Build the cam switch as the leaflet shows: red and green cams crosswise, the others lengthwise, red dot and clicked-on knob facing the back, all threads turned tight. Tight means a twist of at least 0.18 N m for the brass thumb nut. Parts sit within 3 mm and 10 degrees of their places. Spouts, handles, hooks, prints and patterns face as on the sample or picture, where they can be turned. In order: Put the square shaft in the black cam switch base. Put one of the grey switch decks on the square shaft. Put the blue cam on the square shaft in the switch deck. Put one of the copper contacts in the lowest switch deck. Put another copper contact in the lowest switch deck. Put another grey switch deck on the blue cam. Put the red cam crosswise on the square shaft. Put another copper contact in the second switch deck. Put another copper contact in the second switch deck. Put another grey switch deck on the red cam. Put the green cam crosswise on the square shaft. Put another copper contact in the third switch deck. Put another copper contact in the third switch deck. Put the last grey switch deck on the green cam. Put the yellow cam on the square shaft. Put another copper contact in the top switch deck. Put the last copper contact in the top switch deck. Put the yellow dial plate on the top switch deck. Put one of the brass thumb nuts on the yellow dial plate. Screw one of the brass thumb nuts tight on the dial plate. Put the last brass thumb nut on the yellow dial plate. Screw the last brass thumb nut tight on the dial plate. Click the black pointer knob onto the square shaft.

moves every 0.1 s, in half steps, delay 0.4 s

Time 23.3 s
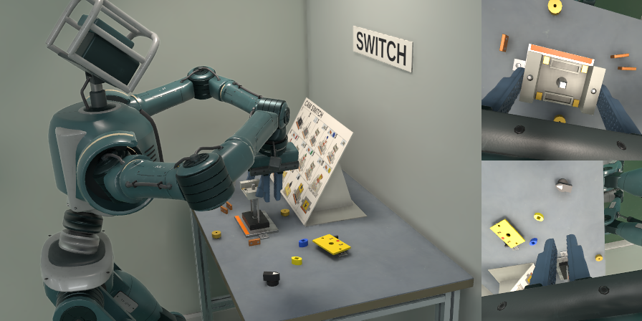C520 R505643563496598517403500476014e474597488 L495667639467594491473499596088e461601695

L500542500
L500544500
L500544500e505514494
L500540500e505514494
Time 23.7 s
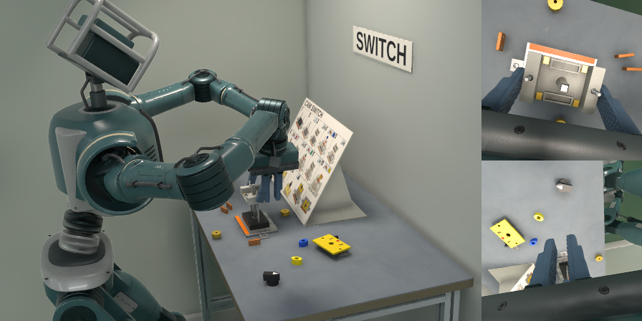C520 R505643563495598517403500476014e474597488 L495672639467594491473500596088e461603695

L500532500
L500526500
L500516500
L500510500
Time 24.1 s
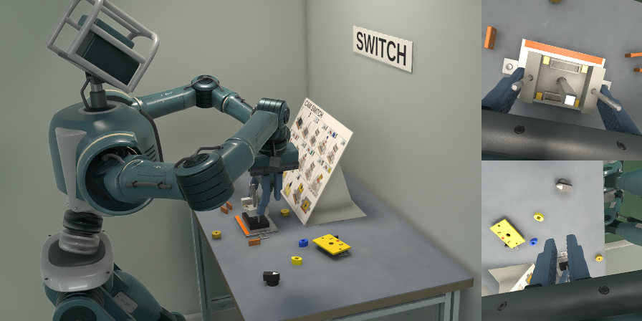C520 R505643563495598517403500476014e474598488 L495681639467594491473499596088e462608695

hold
hold
hold
L500502500500500500510
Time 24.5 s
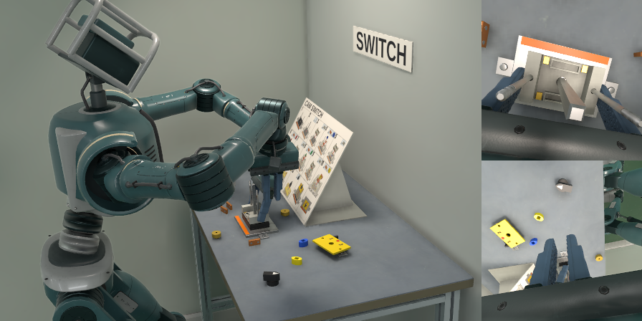C520 R505643563496598517403500476014e474598488 L495685639467594491473499596088e463611694

L500502500500500500506
hold
hold
R501502504500498500527 L500492500
R505508509502498501500 L500482500
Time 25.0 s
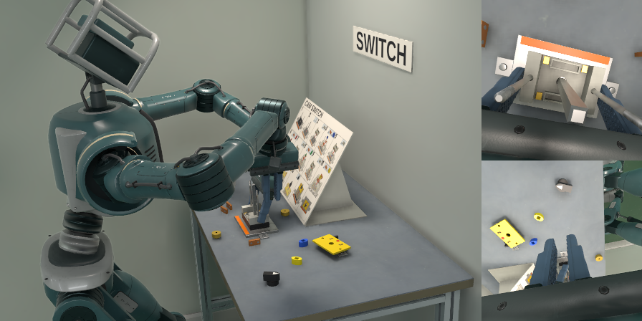C520 R505643563496598517403500476014e474598488 L495686639467594492473499596095e463611694

R511520524505496503500 L501460502
R521538542509492503500 L500436500
R531556562514488504500e538508536 L502412499e490452507
R539572578518486505500e548516548 L500396500e489444504
